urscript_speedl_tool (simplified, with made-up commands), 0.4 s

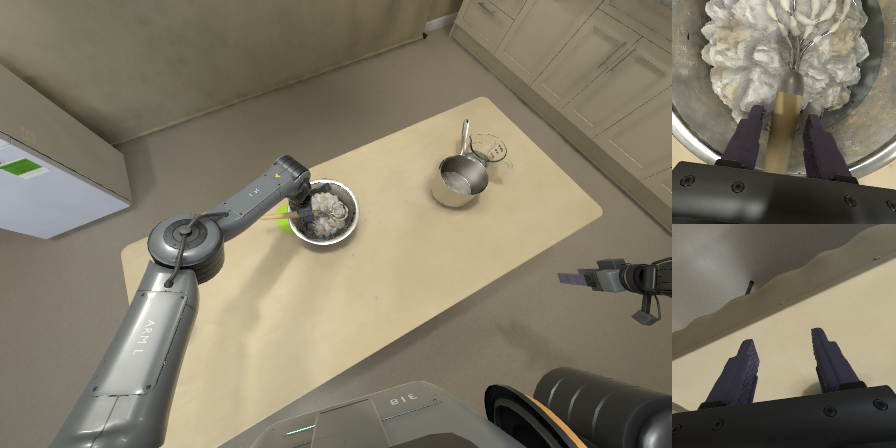R 694 661 95, -4 98 19, -98 0 -19, 55. L -102 765 343, 6 100 7, 22 5 -97, 42. Base. Camera 1615, 0 93 36, 100 0 0

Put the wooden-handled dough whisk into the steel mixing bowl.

right: speedl(in_tool([0.000, 0.000, 0.000, 0.00, 0.00, 0.00]), a=5)
right: rq_move(106)
left: speedl(in_tool([0.001, -0.002, -0.082, 0.00, 0.00, 0.00]), a=5)
left: rq_move(140)
set_base([0.000, 0.000, 0.000])
